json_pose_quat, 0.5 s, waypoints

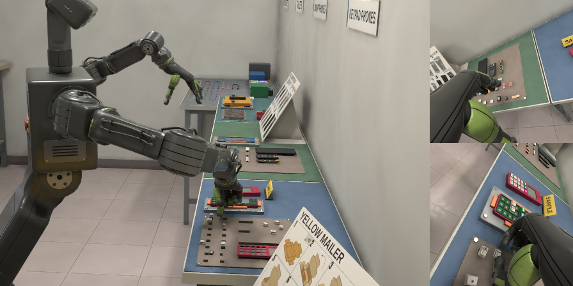R 444 -143 894, 0 0 -100, 46 89 0, 7, tips 17 31 106, 18 63 108, 7 43 74, -10 40 66, -21 39 60. L 448 305 1144, 0 0 -100, -100 0 0, 96, tips 15 12 123, 21 -106 124, 4 -106 125, -13 -107 122, -28 -104 102. Base. Camera -83 -1639 1505, 31 92 -24, 95 -31 3
{"right": {"position": [0.444, -0.143, 0.894], "rotation": [0.001, -0.237, -0.971, 0.001], "gripper": 0.007, "thumb": [0.017, 0.031, 0.106], "index": [0.018, 0.063, 0.108], "middle": [0.007, 0.043, 0.074], "ring": [-0.010, 0.040, 0.066], "little": [-0.021, 0.039, 0.060]}, "left": {"position": [0.448, 0.305, 1.144], "rotation": [0.000, 0.707, -0.707, -0.001], "gripper": 0.096, "thumb": [0.015, 0.012, 0.123], "index": [0.021, -0.106, 0.124], "middle": [0.004, -0.106, 0.125], "ring": [-0.013, -0.107, 0.122], "little": [-0.028, -0.104, 0.102]}, "base": [0.000, 0.000, 0.000]}

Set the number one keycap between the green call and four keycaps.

{"right": {"position": [0.444, -0.142, 0.891], "gripper": 0.008, "thumb": [0.018, 0.030, 0.106], "index": [0.018, 0.064, 0.108], "middle": [0.007, 0.043, 0.073]}}
